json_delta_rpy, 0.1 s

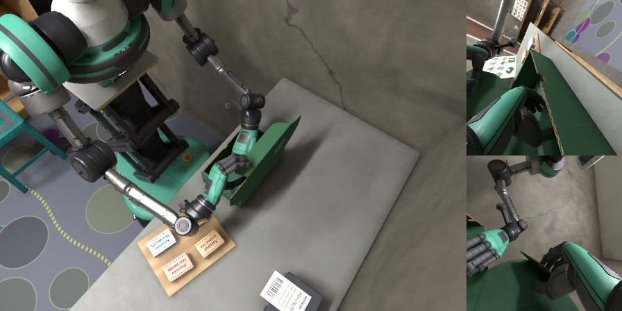R 563 -28 996, 48 85 -21, -55 48 68, 28, tips 15 25 125, 21 69 125, 4 68 125, -13 69 121, -28 70 109. L 510 72 817, 39 -1 -92, -5 100 -3, 40, tips 14 -25 123, 19 -84 124, 4 -76 124, -12 -81 121, -27 -83 109. Base. Camera 754 -345 1755, -28 38 -88, 80 61 1

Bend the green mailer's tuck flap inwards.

{"right": {"position": {"x": 0.2, "y": -0.3, "z": -0.8}, "grip": 0.26}, "left": {"rotation": {"roll": 0.1, "pitch": 0.2, "yaw": 0.0}, "grip": 0.36, "thumb": {"thumb_x": 0.6, "thumb_y": 4.6, "thumb_z": 1.8}, "middle": {"middle_x": 0.0, "middle_y": -1.9, "middle_z": 1.1}}}
